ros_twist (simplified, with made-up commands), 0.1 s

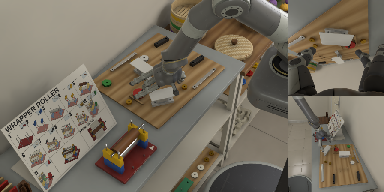R 526 79 123, 32 -32 -89, 69 72 -1, 128, tips 0 -77 176, 30 125 157, 0 75 178, -30 124 157. Base. Camera -48 1265 1397, 34 -61 -71, -88 -47 -2

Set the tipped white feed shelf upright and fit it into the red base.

twist: {linear: {x: 0.006, y: 0.000, z: -0.012}, angular: {x: 0.34, y: 0.35, z: 0.06}}
gripper: {position: 0.129}
thumb: {thumb_x: 0.000, thumb_y: 0.000, thumb_z: 0.000}
index: {index_x: 0.000, index_y: 0.000, index_z: 0.000}
middle: {middle_x: 0.000, middle_y: 0.000, middle_z: 0.000}
ring: {ring_x: 0.000, ring_y: 0.000, ring_z: 0.000}
cmd_vel: {linear: {x: 0.000, y: 0.000}, angular: {z: 0.00}}
